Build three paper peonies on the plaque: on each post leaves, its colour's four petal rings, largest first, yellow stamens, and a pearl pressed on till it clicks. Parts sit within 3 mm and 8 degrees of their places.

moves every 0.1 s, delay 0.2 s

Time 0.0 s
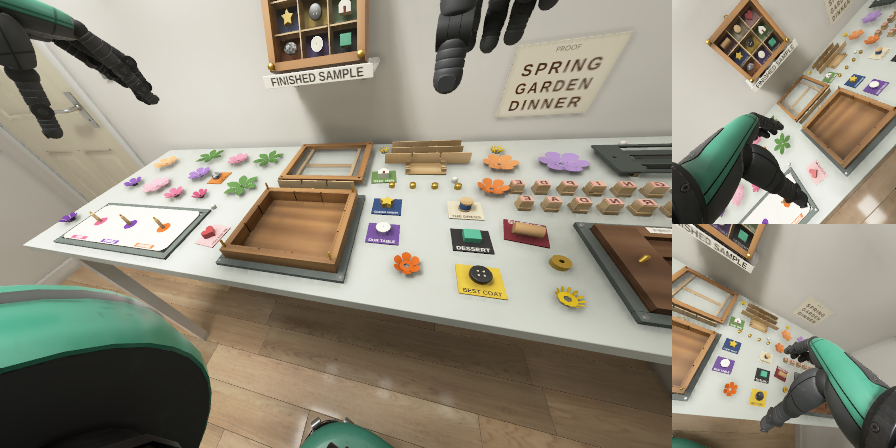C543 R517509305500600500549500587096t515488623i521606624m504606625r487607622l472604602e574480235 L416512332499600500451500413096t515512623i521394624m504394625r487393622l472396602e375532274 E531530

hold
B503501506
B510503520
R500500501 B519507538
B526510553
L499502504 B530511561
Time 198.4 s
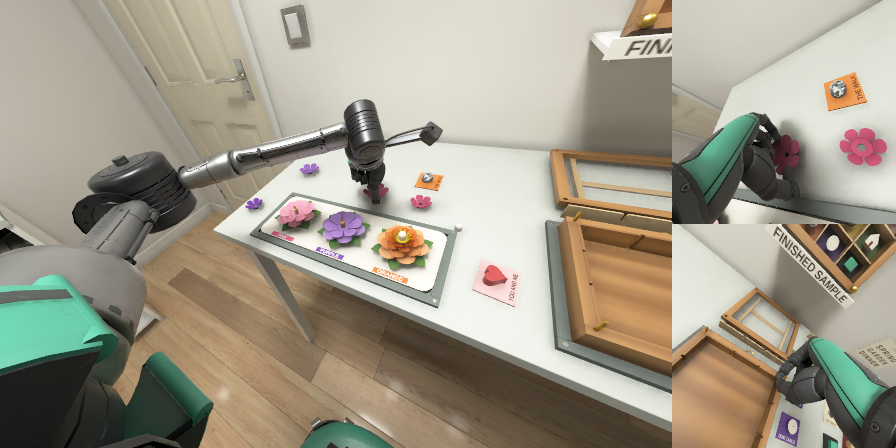C543 R612548290500600500550500587000t514541623i519552626m506544568r490541561l479540555e613525187 L505580361500600500490500400026t517481606i516424608m506456570r490460562l479461556e416536318 E531530

L449481492500513500500
L448484491500513500500
L448486491499513500500
L448490492499513500500
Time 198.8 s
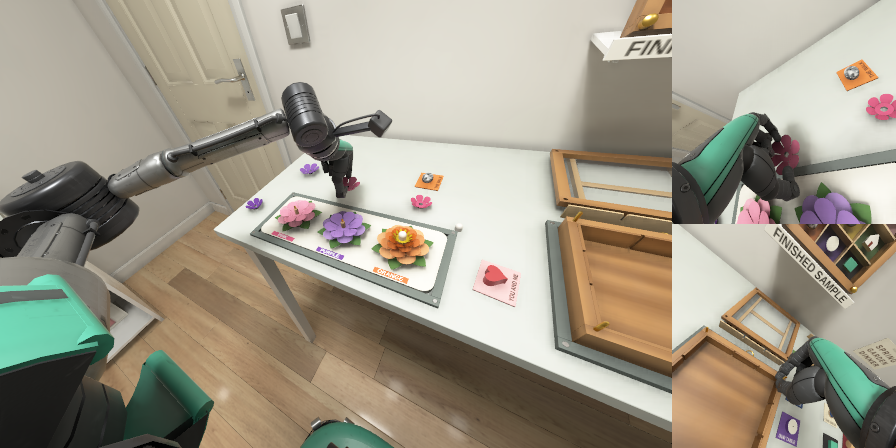C543 R612548290500600500550500587000t514541623i519552625m506544568r490541561l479540555e613525187 L485572358500600501473501404026t517481606i516424608m506456568r490459561l478460555e395533304 E531530

L450493493500512500500
L461496494500510500500
L474498496500507500500
L487500498
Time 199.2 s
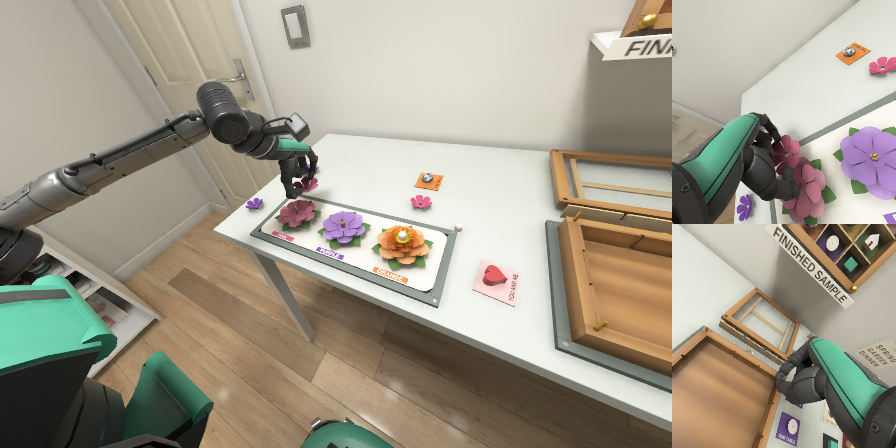C543 R612548290500600500550500587000t514541623i519552625m506544568r490541561l479540555e613525187 L464568355500600501456501410025t517481606i516424608m506456568r490459561l478460555e380530286 E531530

L494500499499501501500
L498500500
hold
hold
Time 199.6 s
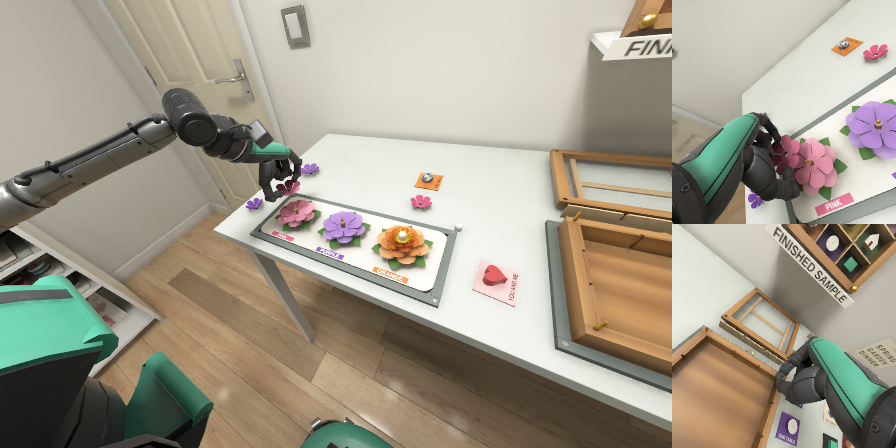C543 R612548290500600500550500587000t514541623i519552625m506544568r490541561l479540555e613525187 L458568354500600500452500412025t517481606i516424608m506456568r490459561l478460555e378530282 E531530

hold
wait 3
L502502493500501499500
L505505488e497503495
Rt501504499 L506506487
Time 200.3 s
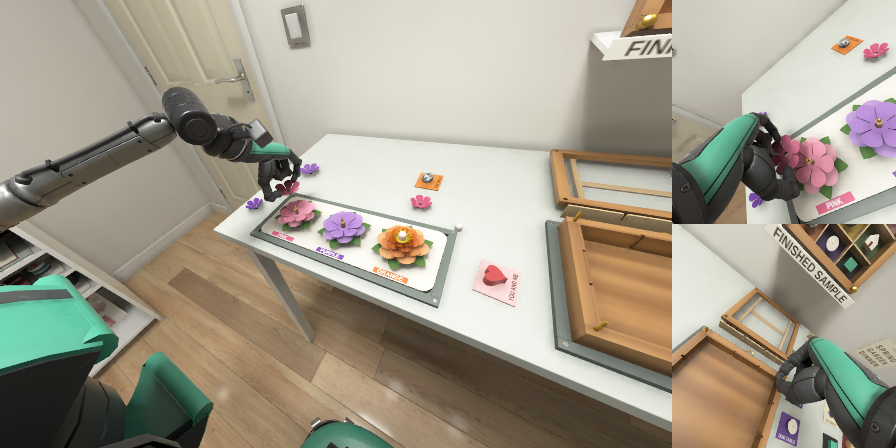C543 R612548290500600500550500587000t514541623i519552625m506544568r490541561l479540555e613525187 L459568353500600500452500413025t517481606i516424608m506456568r490459561l478460555e378530282 E531530

L505507489500501500500
L503509493500501500500
L501509496
L500509499
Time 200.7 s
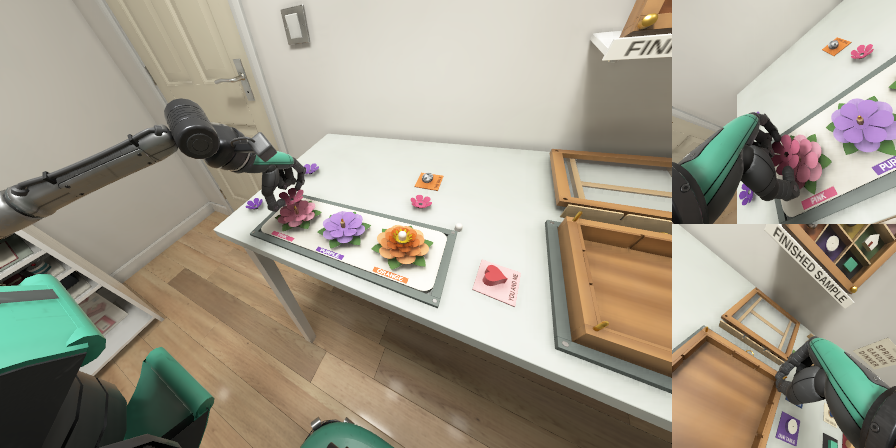C543 R612548290500600500550500587000t514542623i519552626m506544568r490541561l479540555e613525187 L461571349501600500450500413025t517481606i516424608m506456568r490459561l478460555e377531280 E531530

L500510500
L500511500
Rt501503499 L500512500
L500508499
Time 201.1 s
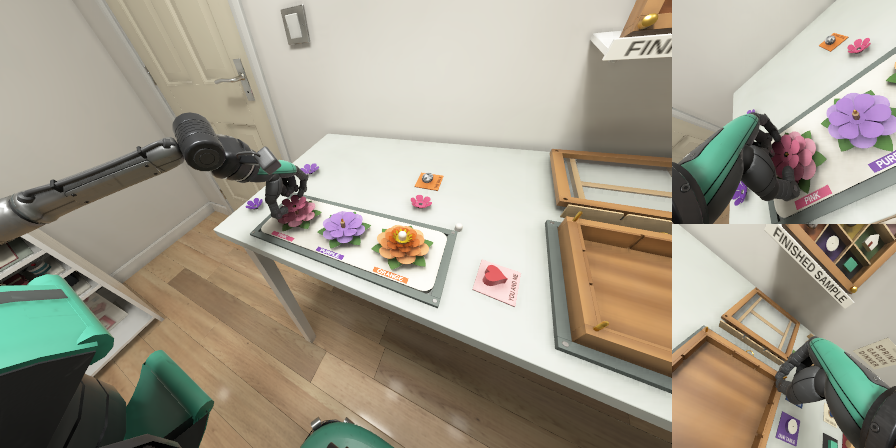C543 R612548290500600500550500587000t514542623i519552626m506544568r490541561l479540555e613525187 L461576349501600500450500413025t517481606i516424608m506456568r490459561l478460555e377530280 E531530

hold
hold
L500499500
Lt499500500i500502499m500500502r500500501l501500501
